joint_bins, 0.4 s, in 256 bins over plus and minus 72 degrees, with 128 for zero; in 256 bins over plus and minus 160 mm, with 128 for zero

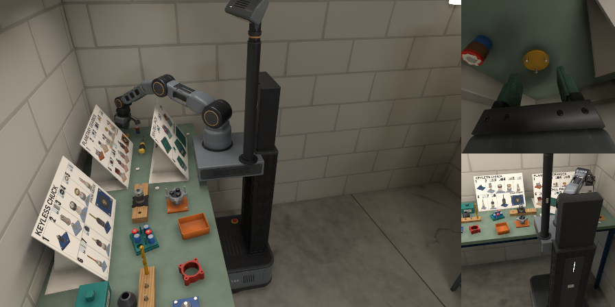R joints 38 67 54 4 47 -19, 574 -388 53, 19 -8 -98, 38 93 0, 62. Torso joints 583. Base. Camera 253 1312 915, -16 -83 -54, -98 19 1

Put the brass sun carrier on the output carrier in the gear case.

128 134 124 127 126 130 60 128 128 128 128
